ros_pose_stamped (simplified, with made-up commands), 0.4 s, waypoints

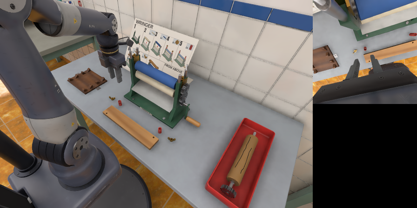R 373 137 171, 0 0 -100, 0 -100 0, 35. Camera 42 -352 607, 54 43 -73, 63 -77 2
pose: {position: {x: 0.3727, y: 0.1368, z: 0.1711}, orientation: {x: 1.000, y: -0.001, z: 0.002, w: 0.002}}
gripper: {position: 0.0352}

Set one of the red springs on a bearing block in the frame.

pose: {position: {x: 0.3654, y: 0.1369, z: 0.0254}, orientation: {x: 1.000, y: -0.001, z: 0.003, w: 0.000}}
